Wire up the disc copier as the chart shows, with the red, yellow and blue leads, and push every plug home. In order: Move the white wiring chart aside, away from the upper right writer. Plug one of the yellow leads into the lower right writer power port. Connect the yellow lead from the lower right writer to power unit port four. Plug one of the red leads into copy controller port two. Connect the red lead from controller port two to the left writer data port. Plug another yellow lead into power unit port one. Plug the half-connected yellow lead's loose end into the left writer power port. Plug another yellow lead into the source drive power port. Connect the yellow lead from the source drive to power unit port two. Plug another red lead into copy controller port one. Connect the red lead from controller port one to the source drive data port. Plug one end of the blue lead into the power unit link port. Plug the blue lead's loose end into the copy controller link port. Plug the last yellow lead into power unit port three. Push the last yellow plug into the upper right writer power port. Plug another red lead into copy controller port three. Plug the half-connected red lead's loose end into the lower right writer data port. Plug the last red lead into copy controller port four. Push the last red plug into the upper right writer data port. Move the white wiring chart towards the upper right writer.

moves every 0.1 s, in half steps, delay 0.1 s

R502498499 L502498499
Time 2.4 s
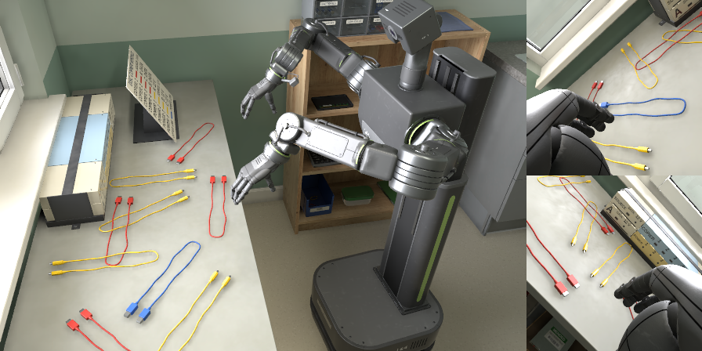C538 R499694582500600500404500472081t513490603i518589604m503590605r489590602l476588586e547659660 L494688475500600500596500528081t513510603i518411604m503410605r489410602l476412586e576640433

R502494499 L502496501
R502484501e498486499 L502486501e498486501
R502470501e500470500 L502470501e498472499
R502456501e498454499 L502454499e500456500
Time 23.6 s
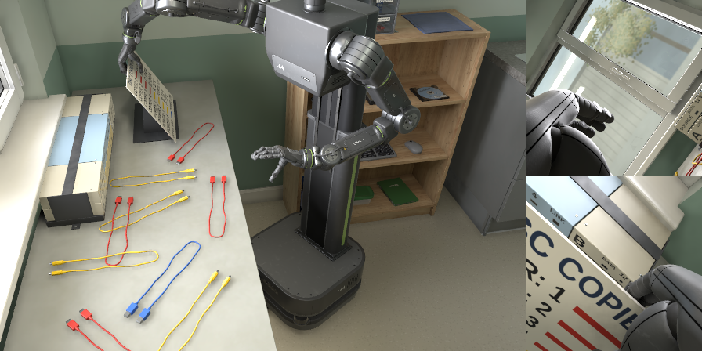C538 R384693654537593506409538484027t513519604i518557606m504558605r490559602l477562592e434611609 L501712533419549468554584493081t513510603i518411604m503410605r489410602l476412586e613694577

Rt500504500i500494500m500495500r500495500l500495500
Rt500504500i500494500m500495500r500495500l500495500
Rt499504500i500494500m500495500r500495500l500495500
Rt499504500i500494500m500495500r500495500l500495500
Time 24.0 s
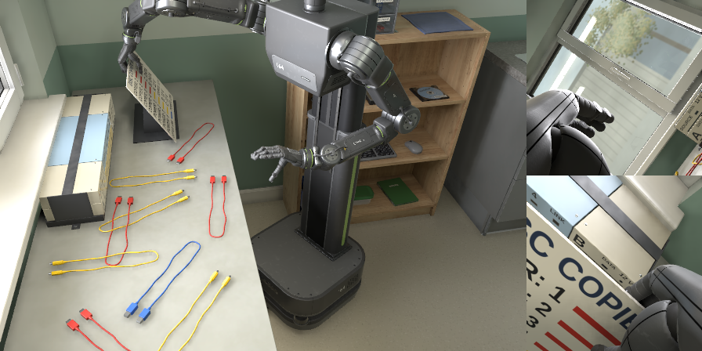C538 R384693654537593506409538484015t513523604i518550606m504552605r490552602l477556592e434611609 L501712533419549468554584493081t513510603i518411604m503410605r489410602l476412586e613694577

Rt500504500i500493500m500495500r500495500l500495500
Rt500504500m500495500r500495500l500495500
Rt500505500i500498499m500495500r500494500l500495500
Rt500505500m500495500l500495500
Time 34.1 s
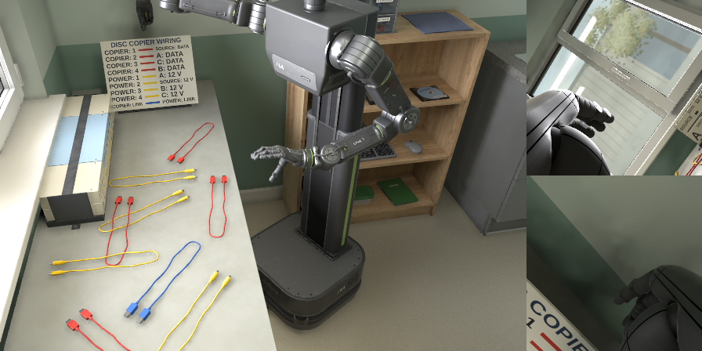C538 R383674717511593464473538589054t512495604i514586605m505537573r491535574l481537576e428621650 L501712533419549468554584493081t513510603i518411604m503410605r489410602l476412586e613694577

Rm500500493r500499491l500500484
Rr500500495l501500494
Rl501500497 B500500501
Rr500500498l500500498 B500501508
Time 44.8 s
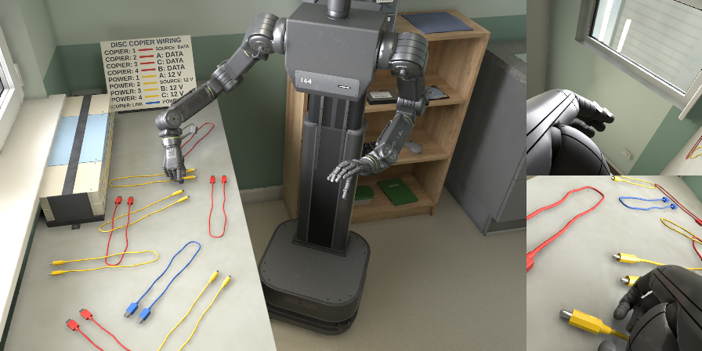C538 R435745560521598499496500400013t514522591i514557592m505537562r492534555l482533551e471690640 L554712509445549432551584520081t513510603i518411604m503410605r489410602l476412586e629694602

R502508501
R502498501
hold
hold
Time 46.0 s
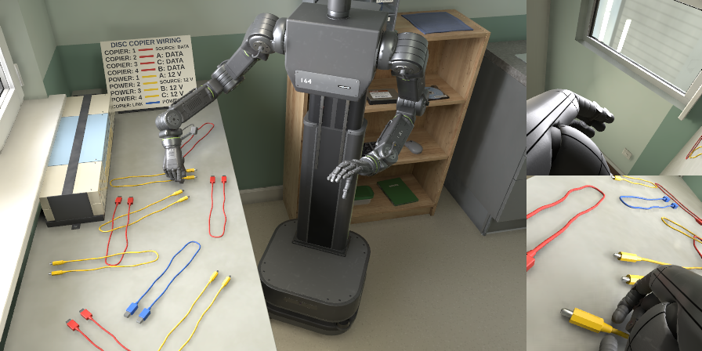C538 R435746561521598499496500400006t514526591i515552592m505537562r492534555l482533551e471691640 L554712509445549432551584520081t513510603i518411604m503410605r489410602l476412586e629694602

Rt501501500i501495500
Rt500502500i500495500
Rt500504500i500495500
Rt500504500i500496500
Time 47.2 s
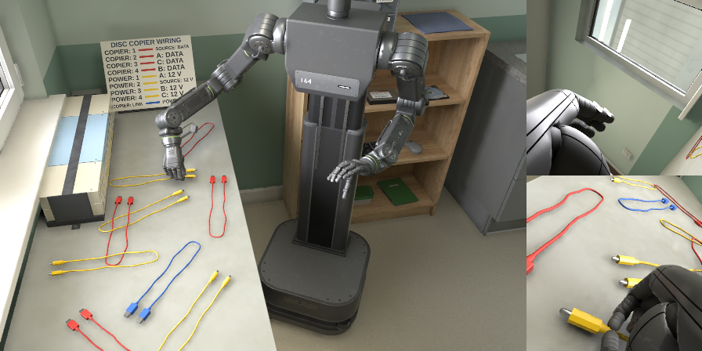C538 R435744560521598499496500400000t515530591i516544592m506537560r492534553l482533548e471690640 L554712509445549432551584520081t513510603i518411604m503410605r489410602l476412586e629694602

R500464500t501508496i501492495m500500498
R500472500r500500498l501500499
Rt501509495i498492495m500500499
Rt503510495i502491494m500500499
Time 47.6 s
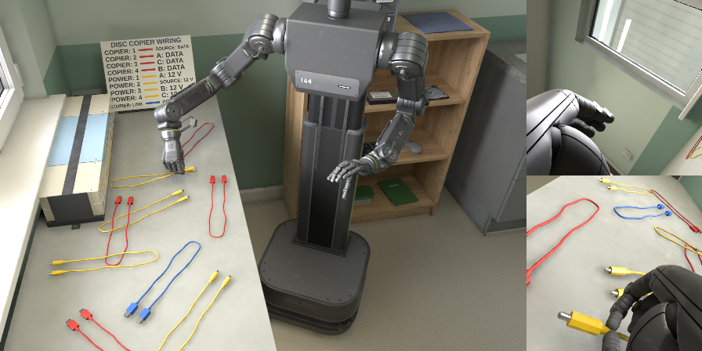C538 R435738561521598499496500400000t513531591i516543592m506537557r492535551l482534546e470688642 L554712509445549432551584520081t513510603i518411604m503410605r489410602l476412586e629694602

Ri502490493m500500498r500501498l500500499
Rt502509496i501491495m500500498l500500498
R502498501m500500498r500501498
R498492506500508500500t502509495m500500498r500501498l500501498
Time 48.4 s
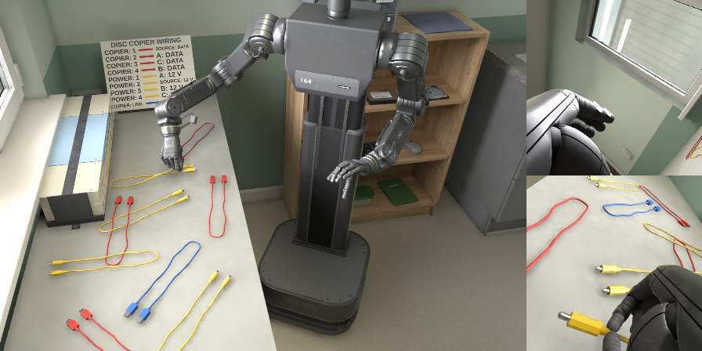C538 R433735563521598497486500401000t513530591i516543592m506538553r492536547l482535543e472688644 L554712509445549432551584520081t513510603i518411604m503410605r489410602l476412586e629694602

R474488550500544500500t503511495
R472490549499544502500t503512493i502489492
R472492549500544500500t503514492i503488491
R473494547500544500500t503516491i503486490
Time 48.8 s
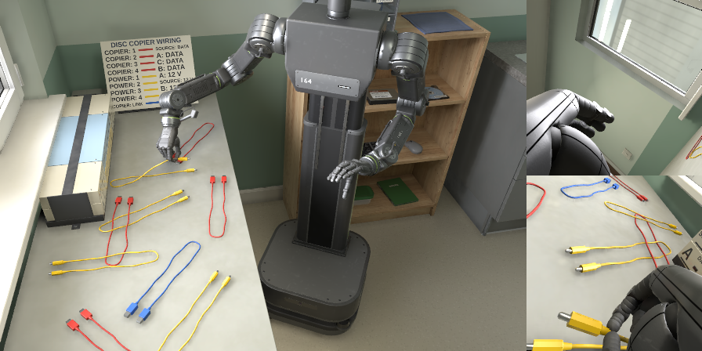C538 R428733572519598490460499408000t513530591i516542592m506538553r492536547l482535543e480688649 L554712509445549432551584520081t513510603i518411604m503410605r489410602l476412586e629694602

R475494548500544500500t504517489i504485488
R472494549499544502500t504518488i504484487
R472494549499544502500
R472496549500544500500
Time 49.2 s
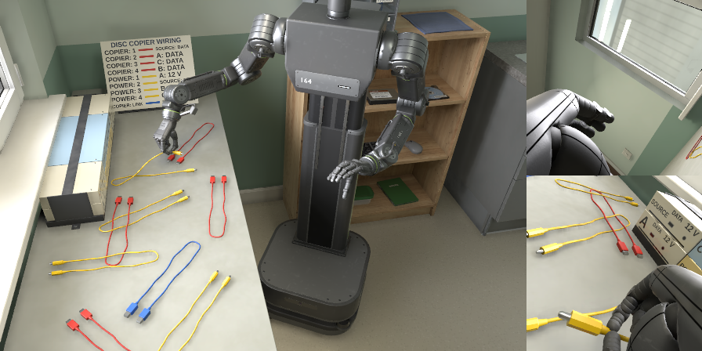C538 R422732581516597484436498423000t513531591i516542592m506538553r492536547l482535543e488688651 L554712509445549432551584520081t513510603i518411604m503410605r489410602l476412586e629694602

R473496547500544500500
R473496547500544500500
R473498547500544500500
R473498547500544500500
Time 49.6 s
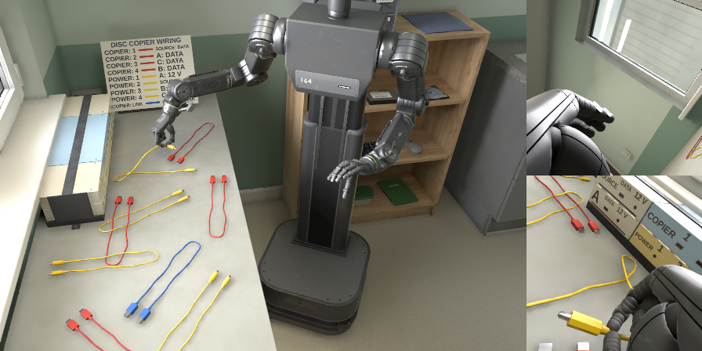C538 R417731590511597480417498444000t513531591i516542592m506538553r492536547l482535543e494690651 L554712509445549432551584520081t513510603i518411604m503410605r489410602l476412586e629694602

R473498547500544500500
R473498547501544503500
R473498547501544503500
R473498547500544500500
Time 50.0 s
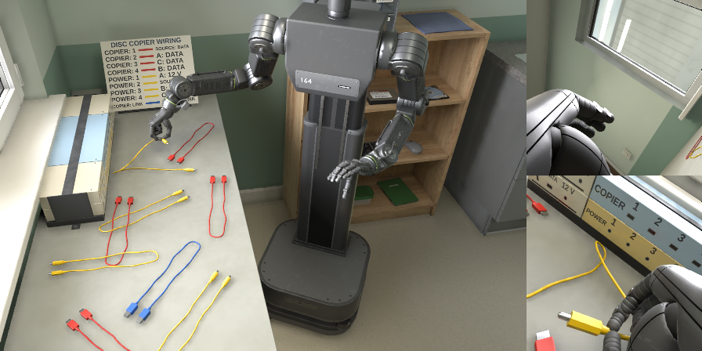C538 R412731599505597477405498469000t513531591i516542592m506538553r492536547l482535543e498693649 L554712509445549432551584520081t513510603i518411604m503410605r489410602l476412586e629694602

R471498547500544500500
R471498547500544500500
R471500547500546500500
R471500547500546500500
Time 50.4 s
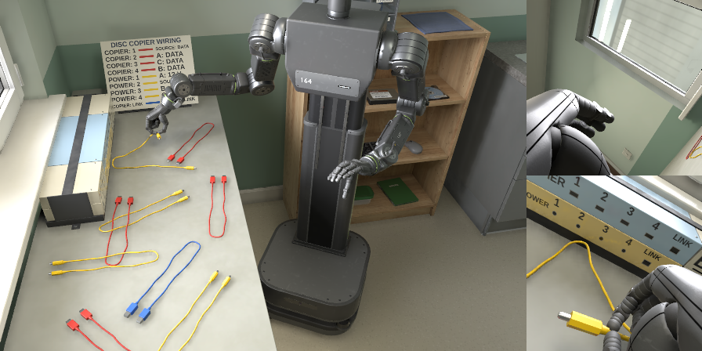C538 R406731608499597476400498497000t513531591i516542592m506538553r492536547l482535543e500696644 L554712509445549432551584520081t513510603i518411604m503410605r489410602l476412586e629694602

R471500547500544500500
R472500545502544501500
R472502545502544501500
R470502544502544501500
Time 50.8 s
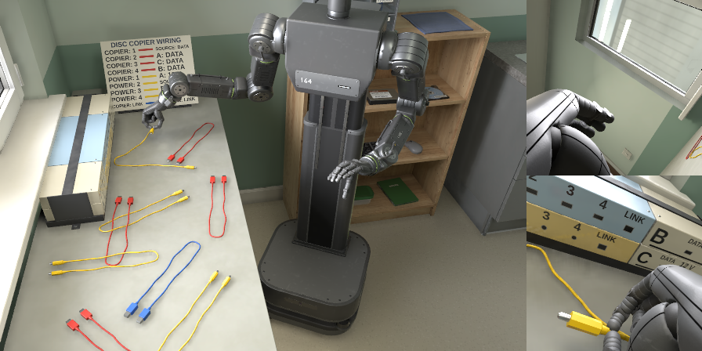C538 R400731617492597477403498525000t513531591i516542592m506538553r492536547l482535543e499700639 L554712509445549432551584520081t513510603i518411604m503410605r489410602l476412586e629694602

R470500544500544500500
R470500544500544500500
R470502544500544500500
R470502544500544500500
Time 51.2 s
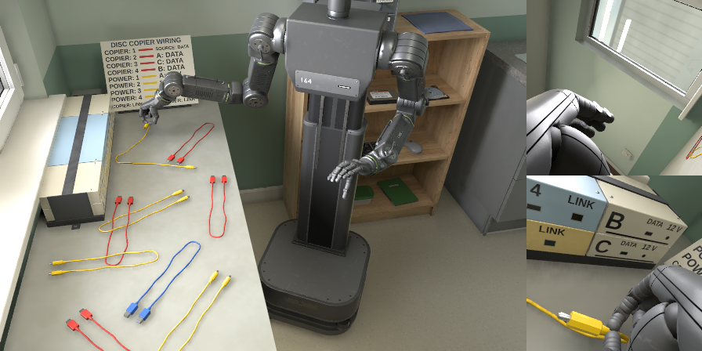C538 R395731626486597479414499551000t513531591i516542592m506538553r492536547l482535543e495703633 L554712509445549432551584520081t513510603i518411604m503410605r489410602l476412586e629694602

R468502543500546500500
R469502541502546501500
R469502541502544501500
R467504541500544500500
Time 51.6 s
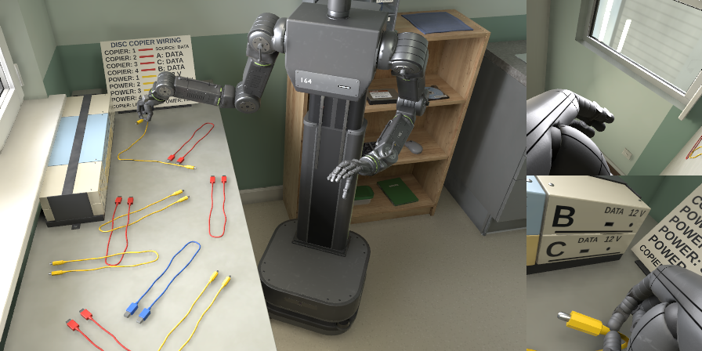C538 R389732635481597483432499573000t513531591i516542591m506538553r492536547l482535543e488704627 L554712509445549432551584520081t513510603i518411604m503410605r489410602l476412586e629694602

R467504541500544500500
R467506541500544500500
R465506540502544501500
R464506537502544501500
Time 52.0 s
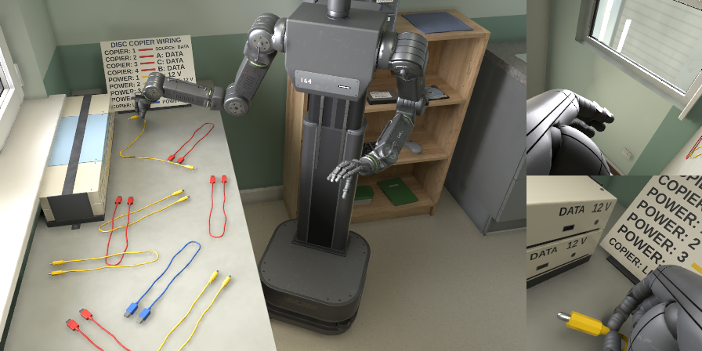C538 R383734643477597488455500589000t513531591i516542591m506538553r492536547l482535543e479703622 L554712509445549432551584520081t513510603i518411604m503410605r489410602l476412586e629694602

R464508537500546500500
R462512532500546500500i504484487
R461514528500544500500
R467514517500536500500
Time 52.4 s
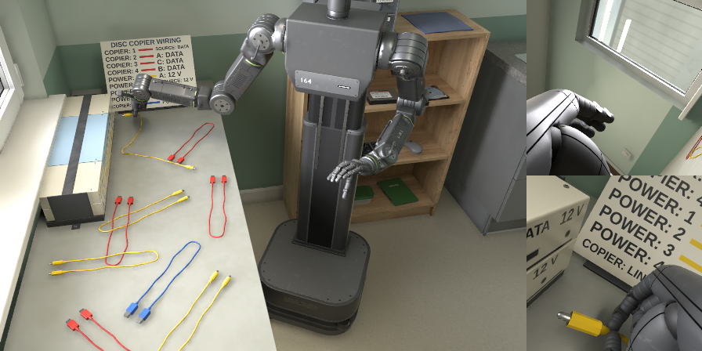C538 R376736650475597495482500598000t513531591i516542591m506538553r492536547l482535543e467699618 L554712509445549432551584520081t513510603i518411604m503410605r489410602l476412586e629694602

R475512509500526500500
R486508503502516501500
hold
Rt504514492i503488491m500500499r499500499
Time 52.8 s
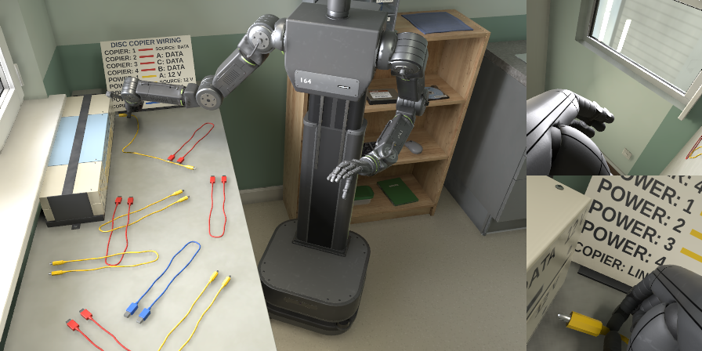C538 R371739653474597500500500600000t513531591i516542591m506538553r492536547l482535543e457693616 L554712509445549432551584520081t513510603i518411604m503410605r489410602l476412586e629694602

R501496498500500500500t503509496i502492495
hold
hold
R499498497t503506497i501494496m500500501
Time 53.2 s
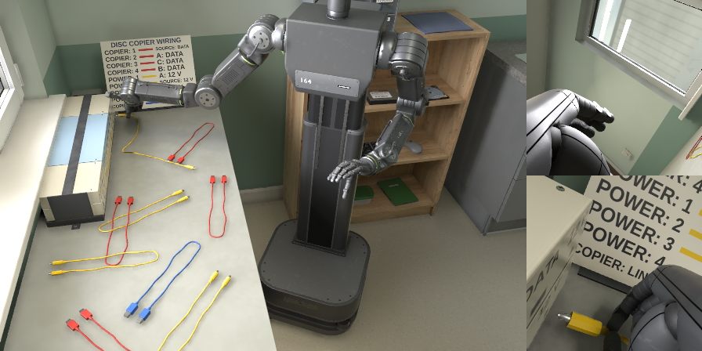C538 R370739653474597500501500600000t512531591i516542592m506538552r491536547l482535543e457693616 L554712509445549432551584520081t513510603i518411604m503410605r489410602l476412586e629694602

R496498494i501495497m500500502r500500502l500500501
R493498495m500499503r500499503l501499502
R493498495m500499503
R493498497
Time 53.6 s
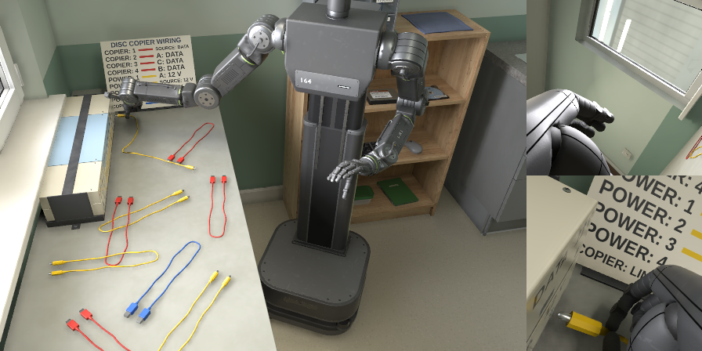C538 R369739652474597500501500600000t513530591i516542592m506537554r491536548l482535544e456692615 L554712509445549432551584520081t513510603i518411604m503410605r489410602l476412586e629694602

R493498497
R494498500t503508496i501494496
R494496498i501493495m500501499r500500499
Rt503509496i501492495
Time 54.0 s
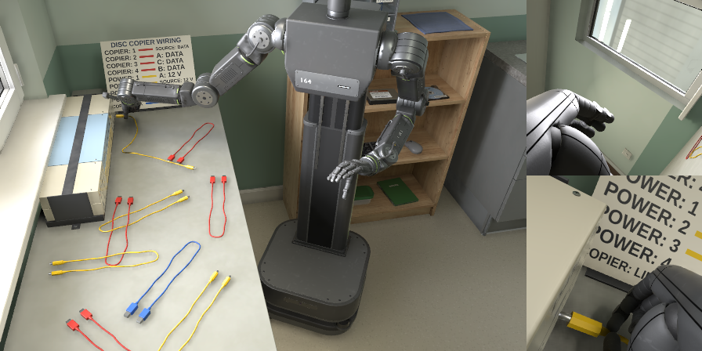C538 R368739652474597500501500600000t512530591i516542592m506537556r491535550l482534545e454691615 L554712509445549432551584520081t513510603i518411604m503410605r489410602l476412586e629694602

Rt503510495i500492494
R496498499i500491494
Rt504511494i501490493
Rt504512494
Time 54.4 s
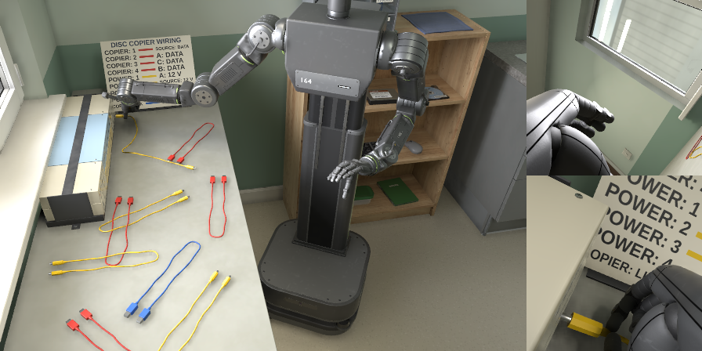C538 R368739652474597500501500600000t511530591i516542592m506538555r491535549l482534545e454690615 L554712509445549432551584520081t513510603i518411604m503410605r489410602l476412586e629694602

Rt504512493i502489492m500500501
R501498498t504513493
R503498499t505514492i503488491
R508498501498500499500
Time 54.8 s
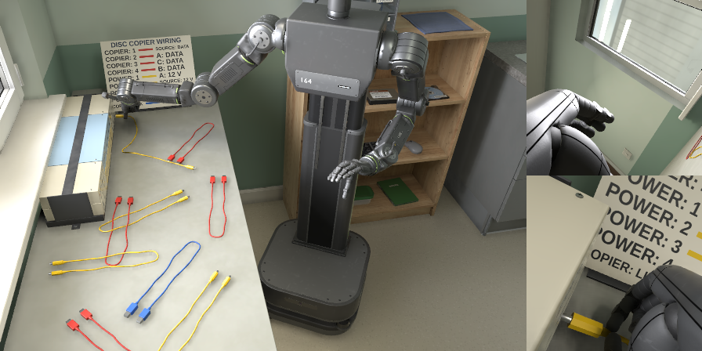C538 R367739652474597500501500600000t511531591i516542592m506538556r491535549l482534545e453690615 L554712509445549432551584520081t513510603i518411604m503410605r489410602l476412586e629694602

R510498502t505515491i503487490m500500499
R510498502
Rt505516490i503486489r500501499l500501499
hold
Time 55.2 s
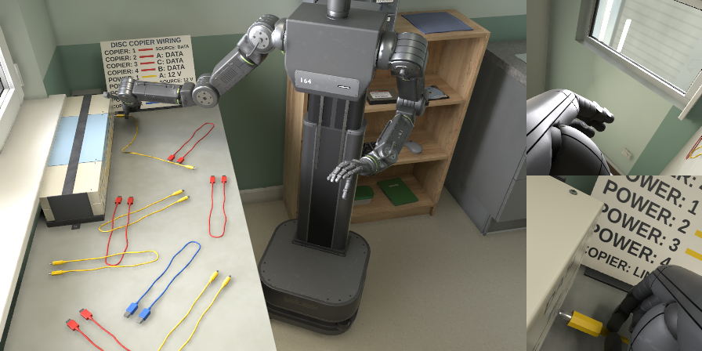C538 R369739652475597499501501600000t512531591i516542592m506538555r491535549l482534545e455691615 L554712509445549432551584520081t513510603i518411604m503410605r489410602l476412586e629694602

R503498499t505517489i503485488m500500499
hold
Rt505518488i503484487m500500499r500500499l500500499
R501496503
R500494504
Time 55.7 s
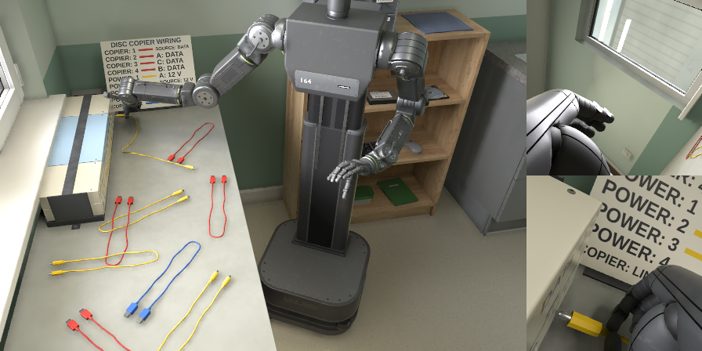C538 R369739652475597499501501600000t512531591i516542592m506538554r491536548l482535544e455691615 L554712509445549432551584520081t513510603i518411604m503410605r489410602l476412586e629694602

hold
hold
R498498499
R496498499
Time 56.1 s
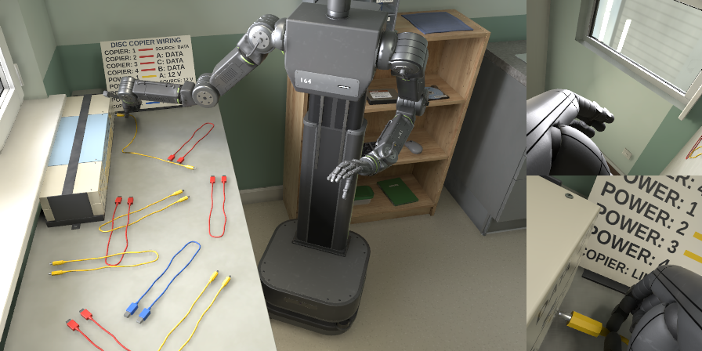C538 R369738653475597499501501600000t512531591i516542592m506538554r491536547l482535543e455691616 L554712509445549432551584520081t513510603i518411604m503410605r489410602l476412586e629694602

R494498498
R494498498
R493498497
R491496496
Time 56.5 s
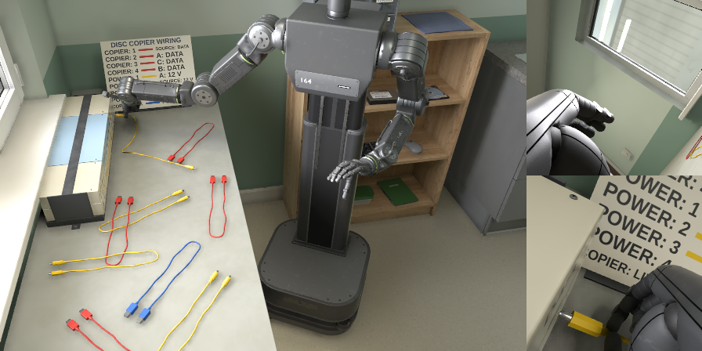C538 R368739653475597499501501600000t512531591i516542592m506538554r491536547l482535543e454690615 L554712509445549432551584520081t513510603i518411604m503410605r489410602l476412586e629694602

hold
R493496497
hold
hold
